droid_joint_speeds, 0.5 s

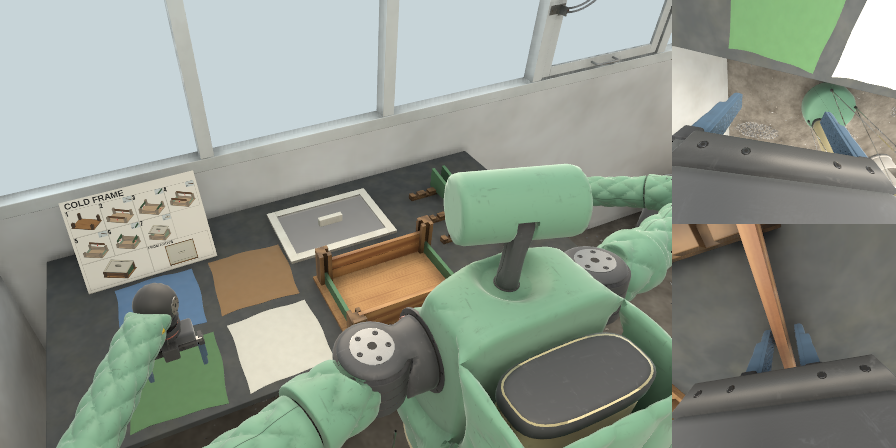R joints 83 81 -106 110 81 -69 31, 610 -564 32, 0 0 -100, 0 -100 0, 30. L joints 91 109 -92 136 -91 89 -153, 395 568 233, 0 0 -100, 0 -100 0, 110. Torso joints 702. Base. Camera -419 497 1235, 72 -29 -63, -39 -92 -3

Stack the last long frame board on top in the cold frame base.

[0.00, 0.00, 0.00, 0.00, 0.00, -0.01, 0.00, 1.00, 0.00, 0.00, 0.00, 0.00, 0.00, 0.00, 0.00, 0.00, 0.000, 0.000, 0.000, 0.000]
